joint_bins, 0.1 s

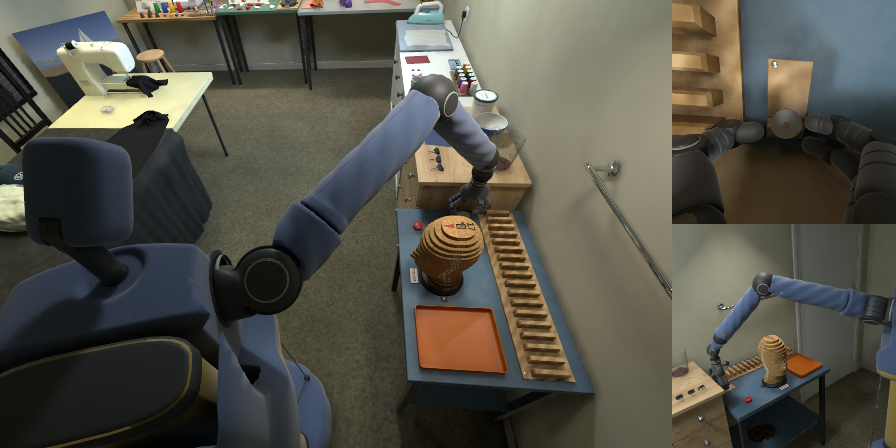R joints 124 50 139 73 16 38 55, 496 -1021 18, 0 0 -100, 27 96 0, 47, tips 0 -35 158, 15 33 160, -15 34 160. Torso joints 618. Base. Camera -281 -339 1060, 63 -9 -77, -20 -98 -5

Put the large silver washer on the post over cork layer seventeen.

125 127 128 127 132 127 131 78 128 128 128 128 128 128 128 128 128 128 128 128 128
